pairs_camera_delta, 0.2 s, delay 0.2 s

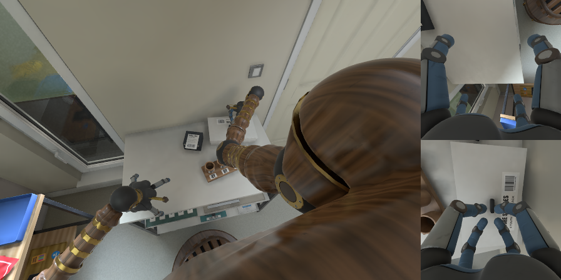R 168 -124 1182, -28 44 85, 61 -60 52, 31, tips 0 -26 178, 25 0 178, 0 24 178, -24 0 178. L -298 263 846, -6 25 97, 61 77 -17, 195, tips 0 110 179, 110 0 179, 0 -110 179, -110 0 179. Base. Camera 1051, 0 -56 -83

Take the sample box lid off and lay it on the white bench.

R: position x=-2 y=+2 z=+6 grip=+3 thumb thumb_x=+0 thumb_y=+0 thumb_z=+0 index index_x=+2 index_y=+0 index_z=+0 middle middle_x=+0 middle_y=+2 middle_z=+0 ring ring_x=-2 ring_y=+0 ring_z=+1 | L: position x=+0 y=+0 z=+0 | base forward=+0 left=+0 turn_left=+0.0
